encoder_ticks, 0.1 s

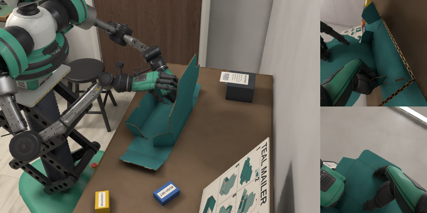R joints 38 27 -44 119 -12 -52 54, 574 -7 169, 67 27 -69, 68 14 72, 85, tips 15 -3 125, 21 97 126, 5 97 126, -12 96 122, -28 98 105. L joints 43 40 -45 108 38 -52 -35, 580 106 42, 61 19 -77, -31 95 -1, 0, tips 14 -38 123, 22 -50 125, 5 -51 124, -12 -52 120, -27 -49 109. Torso joints 228. Base. Camera 870 -900 861, -27 73 -63, 94 33 -2
2477,2356,1543,3401,1913,1461,2662,85,15,-3,125,21,97,126,5,97,126,-12,96,122,-28,98,105,2535,2503,1541,3280,2476,1451,1653,0,14,-38,123,22,-50,125,5,-51,124,-12,-52,120,-27,-49,109,228,0,0,2048

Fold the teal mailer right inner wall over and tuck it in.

2559,2338,1537,3289,2004,1484,2626,86,15,-3,125,21,97,126,5,97,126,-12,98,122,-28,99,105,2535,2500,1536,3259,2486,1456,1645,0,19,-71,107,19,-31,116,5,-44,121,-12,-49,119,-27,-50,109,227,0,0,2048
